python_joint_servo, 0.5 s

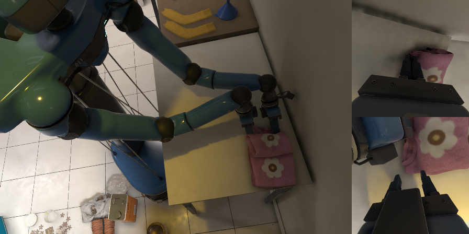R joints -36 37 74 -9 -102 8, 583 102 63, 22 -4 -97, 41 -90 13, 54. L joints 2 30 73 27 -80 -154, 697 139 23, 39 -43 -81, 34 -75 56, 6. Torso joints 601. Base. Camera 587 -365 1108, -27 35 -89, 93 35 -14
right.servo_j([-0.622, 0.650, 1.297, -0.163, -1.781, 0.133])
right.gripper.move(0.054)
left.servo_j([0.036, 0.521, 1.281, 0.471, -1.394, -2.681])
left.gripper.move(0.006)
torso.move(0.601)
base.move(0.000, 0.000, 0.000)

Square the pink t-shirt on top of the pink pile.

right.servo_j([-0.625, 0.661, 1.270, -0.165, -1.766, 0.136])
right.gripper.move(0.053)
left.servo_j([0.036, 0.522, 1.279, 0.471, -1.393, -2.681])
left.gripper.move(0.007)
